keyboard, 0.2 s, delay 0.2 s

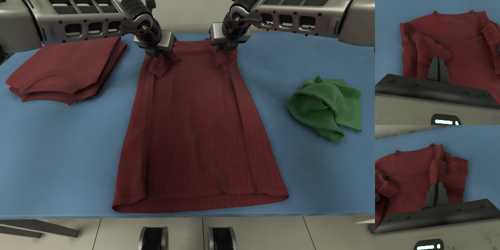R 113 301 583, -11 77 63, 99 0 17, 6. L -76 312 563, 20 77 61, 95 0 -32, 2. Base. Head 0 52. Camera 1156, 0 79 62, 100 0 0

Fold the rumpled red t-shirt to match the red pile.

R> x1 L> z3
